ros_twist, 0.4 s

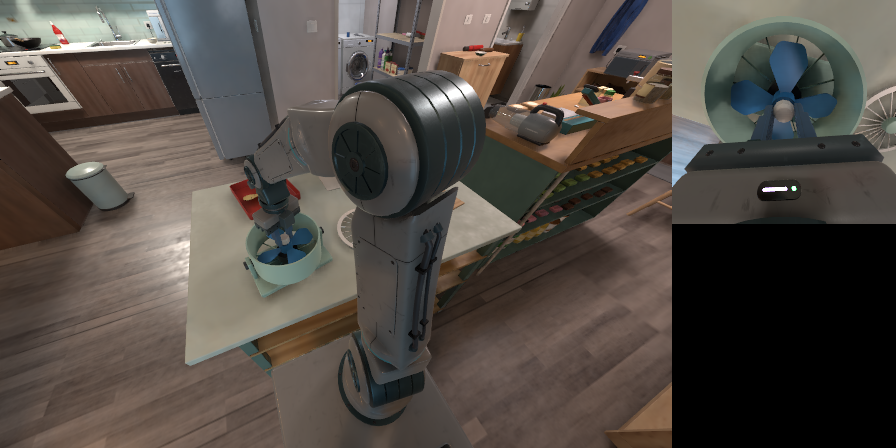R 433 100 118, 0 0 -100, 49 -87 0, 29. Base. Head -22 46. Camera -2 120 600, 64 -26 -72, -38 -93 0

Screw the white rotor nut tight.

twist: {linear: {x: -0.001, y: 0.001, z: -0.004}, angular: {x: -0.01, y: 0.02, z: -0.19}}
gripper: {position: 0.000}
cmd_vel: {linear: {x: 0.000, y: 0.000}, angular: {z: 0.000}}
head: {pan: 0.00, tilt: 0.00}
